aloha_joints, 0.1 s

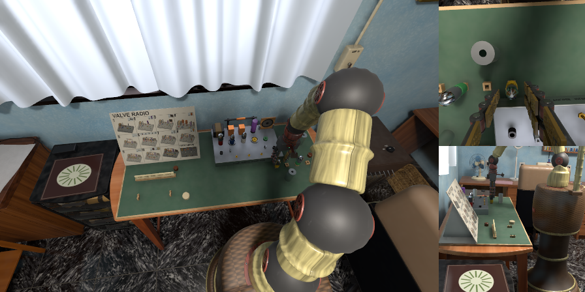R joints 30 17 40 93 0 30 -24, 486 -256 91, 0 0 -100, 11 99 0, 47. Torso joints 263. Base. Camera 48 172 959, 56 -13 -82, -23 -97 0
[0.516, 0.303, 0.697, 1.620, 0.008, 0.519, -0.412, 0.36, 0.263, 0.000, 0.000, 0.000]

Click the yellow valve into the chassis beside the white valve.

[0.517, 0.327, 0.711, 1.610, 0.009, 0.489, -0.414, 0.36, 0.263, 0.000, 0.000, 0.000]
